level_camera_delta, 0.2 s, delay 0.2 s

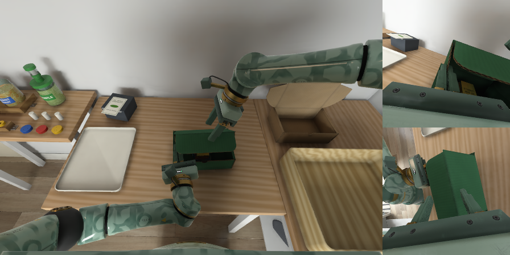R 64 434 336, -39 91 -15, -3 15 99, 64. L -50 531 326, -15 6 99, 98 -8 15, 2. Base. Head 0 52. Camera 654, 0 78 62, 100 0 0

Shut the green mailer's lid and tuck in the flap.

R474523501498496498500 L500501500499500500502 B500500500 E499500
